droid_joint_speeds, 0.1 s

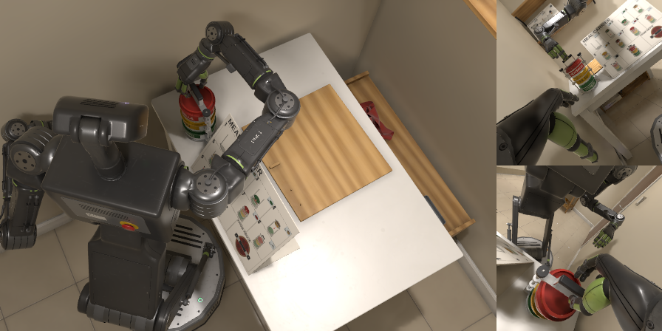R joints 82 25 -83 79 119 -87 -83, 441 -52 251, 0 0 -100, -72 70 0, 34, tips 15 22 124, 23 71 125, 6 71 125, -10 40 66, -21 39 60. L joints -34 12 38 133 86 -85 -66, 234 252 144, 21 -31 -93, -55 75 -37, 96, tips 15 12 123, 21 -106 124, 4 -106 125, -13 -107 122, -28 -104 102. Torso joints 469. Base. Camera -356 -372 1650, 39 6 -92, 24 -97 4

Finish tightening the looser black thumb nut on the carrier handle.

[0.01, 0.01, 0.01, 0.03, 0.01, -0.01, 0.03, 0.64, 0.000, 0.000, 0.000, 0.000, 0.000, 0.000, 0.000, 0.000, 0.000, 0.000, 0.000, 0.000, 0.000, 0.000, 0.000, 0.00, 0.00, 0.00, 0.00, 0.00, 0.00, 0.00, 0.00, 0.000, 0.000, 0.000, 0.000, 0.000, 0.000, 0.000, 0.000, 0.000, 0.000, 0.000, 0.000, 0.000, 0.000, 0.000, 0.000, 0.000, 0.000, 0.00]
